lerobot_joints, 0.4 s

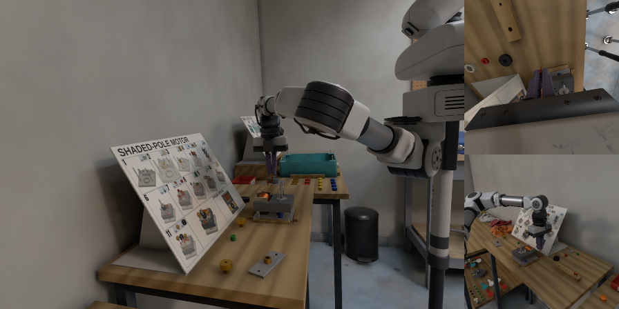R joints -53 112 76 118 64 91 -157, 632 -78 115, 1 -1 -100, -100 2 -1, 5. Torso joints 550. Base. Camera 470 806 304, 32 -94 -13, -95 -31 -7
{"j1.pos": -53.3, "j2.pos": 112.3, "j3.pos": 75.7, "j4.pos": 117.9, "j5.pos": 64.1, "j6.pos": 90.9, "j7.pos": -156.8, "grip.pos": 4, "t1.pos": 549.6, "forward.pos": 0.0, "left.pos": 0.0, "turn_left.pos": 0.0}

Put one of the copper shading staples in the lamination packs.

{"j1.pos": -67.2, "j2.pos": 109.0, "j3.pos": 72.2, "j4.pos": 122.4, "j5.pos": 64.4, "j6.pos": 93.8, "j7.pos": -148.6, "grip.pos": 0, "t1.pos": 549.2, "forward.pos": -0.1, "left.pos": 0.0, "turn_left.pos": 0.0}
